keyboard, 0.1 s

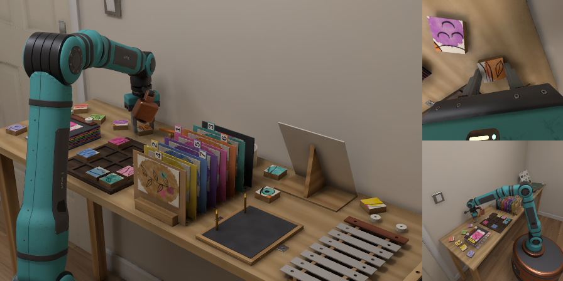R -231 795 1923, 0 100 0, 90 0 43, 49. Camera 817, 0 40 92, 100 0 0

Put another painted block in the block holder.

> a2 r8 s4 q3 x10
